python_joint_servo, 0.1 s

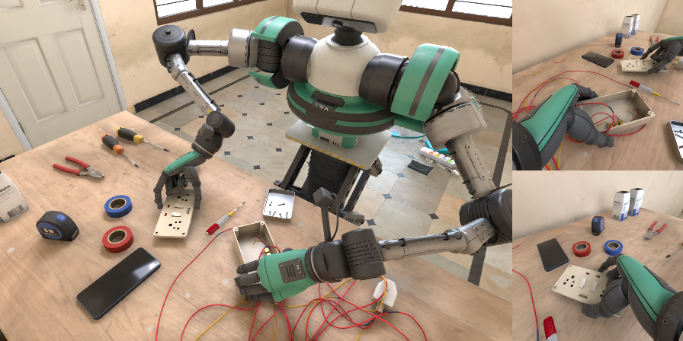R joints 104 60 -117 133 27 -76 154, 494 -171 28, 47 39 -80, 61 -79 -3, 50, tips 18 3 124, 15 92 123, 6 45 63, -10 42 56, -22 42 51. L joints 48 48 -42 100 89 -60 10, 504 97 26, -30 -48 -82, -84 54 -1, 85, tips 16 2 125, 21 -97 126, 4 -99 126, -12 -99 122, -28 -97 106. Torso joints 236. Camera 804 295 562, -62 -47 -63, -61 79 1
right.servo_j([1.823, 1.055, -2.036, 2.327, 0.466, -1.333, 2.690])
right.gripper.move(0.050)
right.move_thumb(0.018, 0.003, 0.124)
right.move_index(0.015, 0.092, 0.123)
right.move_middle(0.006, 0.045, 0.063)
right.move_ring(-0.010, 0.042, 0.056)
right.move_little(-0.022, 0.042, 0.051)
left.servo_j([0.843, 0.840, -0.735, 1.748, 1.560, -1.054, 0.175])
left.gripper.move(0.085)
left.move_thumb(0.016, 0.002, 0.125)
left.move_index(0.021, -0.097, 0.126)
left.move_middle(0.004, -0.099, 0.126)
left.move_ring(-0.012, -0.099, 0.122)
left.move_little(-0.028, -0.097, 0.106)
torso.move(0.236)

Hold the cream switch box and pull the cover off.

right.servo_j([1.824, 1.055, -2.034, 2.328, 0.469, -1.334, 2.690])
right.gripper.move(0.053)
right.move_thumb(0.018, 0.002, 0.124)
right.move_index(0.015, 0.094, 0.125)
right.move_ring(-0.011, 0.042, 0.056)
right.move_little(-0.021, 0.042, 0.051)
left.servo_j([0.846, 0.835, -0.737, 1.743, 1.560, -1.058, 0.177])
left.gripper.move(0.096)
left.move_thumb(0.015, 0.016, 0.121)
left.move_index(0.021, -0.107, 0.123)
left.move_middle(0.004, -0.106, 0.125)
left.move_ring(-0.012, -0.107, 0.121)
left.move_little(-0.028, -0.104, 0.102)
